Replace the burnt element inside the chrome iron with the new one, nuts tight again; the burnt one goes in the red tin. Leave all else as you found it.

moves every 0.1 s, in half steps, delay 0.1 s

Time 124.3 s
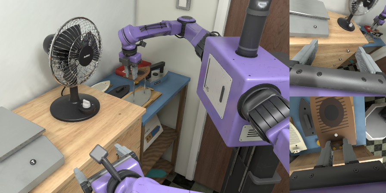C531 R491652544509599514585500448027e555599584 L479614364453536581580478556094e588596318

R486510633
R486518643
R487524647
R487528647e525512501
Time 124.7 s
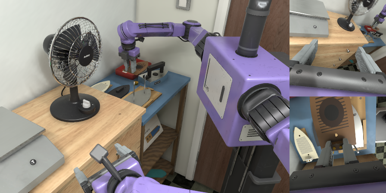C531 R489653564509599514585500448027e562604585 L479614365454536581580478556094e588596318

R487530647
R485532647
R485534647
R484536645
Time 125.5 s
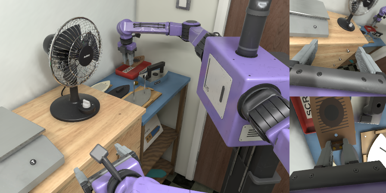C531 R484664608510599513585499448027e562604585 L479614365453536581580478556094e588596318

R487564616
R490558587
R492548556
R495530529
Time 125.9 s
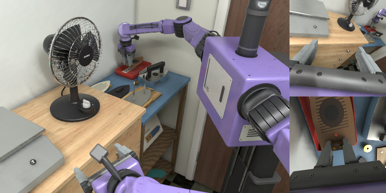C531 R483674625510599513585499448027e552599583 L478614365453536581580478556094e588596318

hold
hold
hold
hold
R500512500
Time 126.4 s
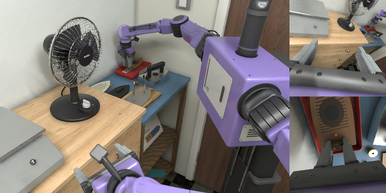C531 R482677628509599515585500448027e549598582 L479614365453536581580478556094e588596318

R500526500
R500548500
R500560500
R500560502
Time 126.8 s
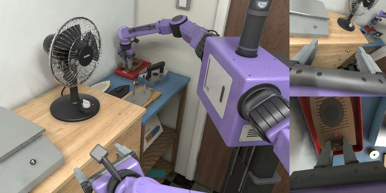C531 R482680628509599514585500448027e547598581 L479614365453536581580478556094e588596318

R500550502
R500536500
R500522500
R500512500
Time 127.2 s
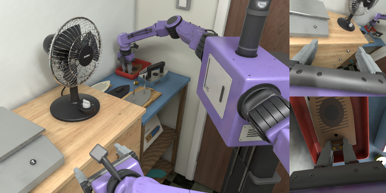C531 R482688628509599515585500448027e542599580 L478614365453536581580478556094e588596318

R500506500500498500515
R500502500
hold
hold
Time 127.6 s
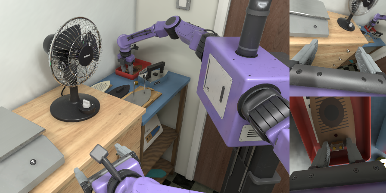C531 R482690628509598515586500448042e541600579 L479614364453536581580478556094e588596318

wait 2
R500486500
R500468500
R500444498
R497426493
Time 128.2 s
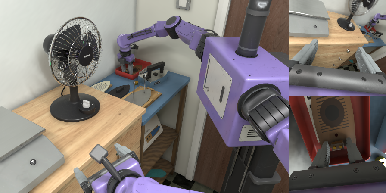C531 R482689628509598515586500448042e542599580 L478614364453536581580478556094e588596318

R483420473498500500500
R466424447
R446434419496498503500
R432446397496498503503
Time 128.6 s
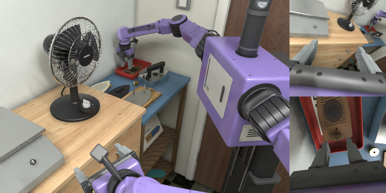C531 R480677625508599514586500448042e547598582 L479614365453536581580478556094e588596318

R421456381496496503500
R417466373494496501500
R415474370
R415480370494498501504
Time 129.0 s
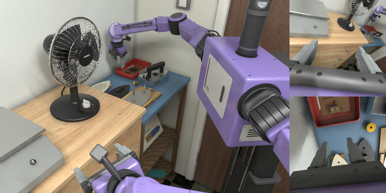C531 R469670608507599513587500450045e544594580 L479614365453536581580478556094e588596318

R415484370494498503500
R415488370494498503500e428478454
R416490369494496503500
R416496369494496503503
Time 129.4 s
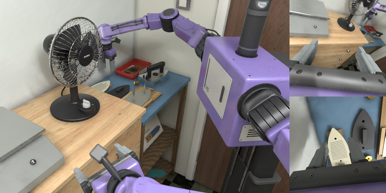C531 R456667588506599510587500451049e533589574 L478614364453536581580478556094e588596318

R417502373494496503500
R423510382494498503500
R440518407
R460524436496498503500
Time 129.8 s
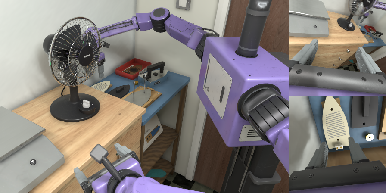C531 R443667569505600508588500453052e521588565 L479614364453536581580478556094e588596318

R480520467
R491512485
hold
hold
